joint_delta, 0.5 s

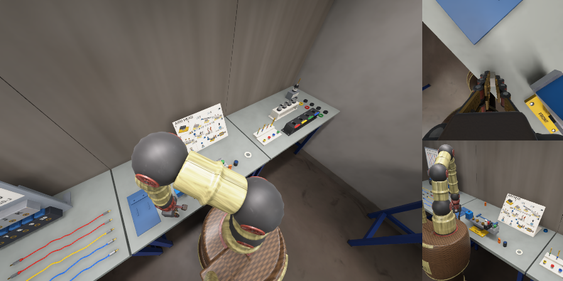R joints -39 7 51 112 0 10 -14, 310 224 896, 0 0 -100, 80 -60 0, 11. Torso joints 337. Base. Camera 39 154 1822, 52 -35 -78, -55 -84 0

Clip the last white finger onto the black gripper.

R514385422572497620481489 B500500500
